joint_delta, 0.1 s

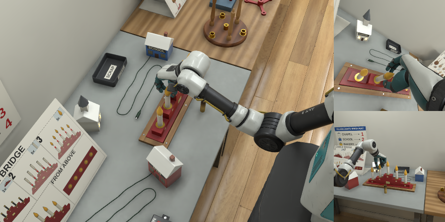R joints 25 3 91 -6 -80 13, 562 -275 157, 0 -1 -100, 97 -25 0, 30, tips 15 25 124, 24 69 125, 7 69 125, -10 40 66, -21 39 60. Torso joints 456. Base. Camera 205 518 1236, 24 -53 -81, -91 -41 0

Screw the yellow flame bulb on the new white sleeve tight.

R510594508791483217501t500500500i500501500m500501500r500500500l501500500 B500500500
